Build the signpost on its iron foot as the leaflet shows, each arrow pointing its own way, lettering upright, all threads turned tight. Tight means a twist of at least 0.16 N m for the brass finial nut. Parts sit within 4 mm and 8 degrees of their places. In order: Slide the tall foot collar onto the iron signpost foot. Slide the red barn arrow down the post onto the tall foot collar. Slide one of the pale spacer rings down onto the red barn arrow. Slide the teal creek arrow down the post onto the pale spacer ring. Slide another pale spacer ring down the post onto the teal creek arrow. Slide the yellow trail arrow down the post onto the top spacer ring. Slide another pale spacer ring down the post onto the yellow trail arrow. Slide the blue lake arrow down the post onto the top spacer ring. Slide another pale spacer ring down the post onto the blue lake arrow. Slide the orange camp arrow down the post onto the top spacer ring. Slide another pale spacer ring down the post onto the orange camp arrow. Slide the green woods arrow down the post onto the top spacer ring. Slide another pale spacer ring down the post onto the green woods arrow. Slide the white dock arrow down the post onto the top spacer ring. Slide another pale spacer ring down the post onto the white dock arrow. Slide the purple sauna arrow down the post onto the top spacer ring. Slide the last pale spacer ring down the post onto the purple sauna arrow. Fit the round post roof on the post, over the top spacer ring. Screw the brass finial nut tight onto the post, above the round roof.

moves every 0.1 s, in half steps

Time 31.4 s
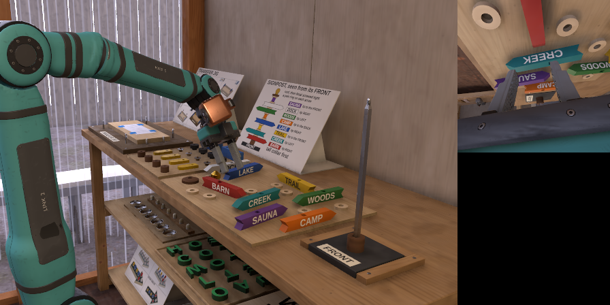C515 R504597559538584462572499570046

R401516634
R408526624505504506500
R429538599
R449548568502502504500
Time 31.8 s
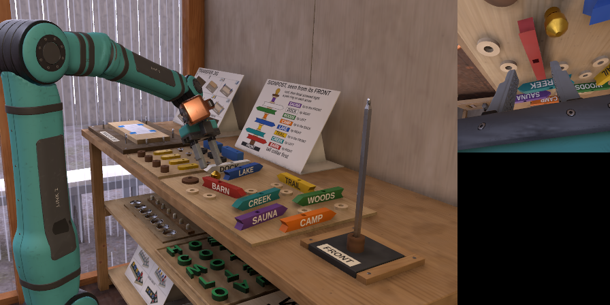C515 R488601582535586463574499568046

R473538536
R488522515
hold
hold
R499500498
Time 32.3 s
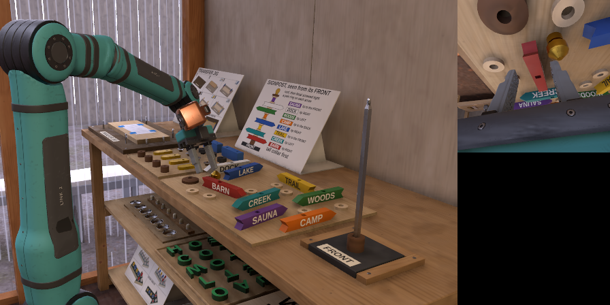C515 R486605585534587463574500567046

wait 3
R501498497
R502498495
hold
hold
